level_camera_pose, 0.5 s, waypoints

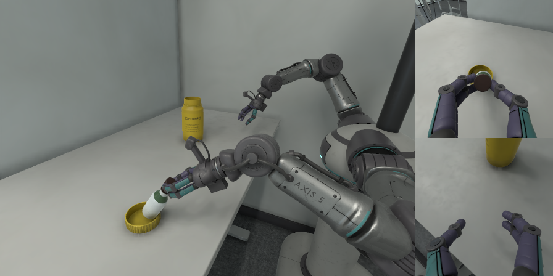R 149 250 766, -55 82 -15, -25 0 97, 48, tips 0 -30 96, 8 29 97, -8 29 97. L -62 232 319, -82 51 24, 28 0 96, 13, tips 0 11 95, 8 -14 96, -8 -12 96. Camera 336, 1 39 92, 100 -2 0
R537562441445582485475500597048t500500500i500500500m500500500 L485558330418551524528500596013t500500500i500500500m500500500

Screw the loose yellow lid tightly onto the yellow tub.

R537563442t500501500 L489558331421556524530500596000t500474485i500525485m500524486
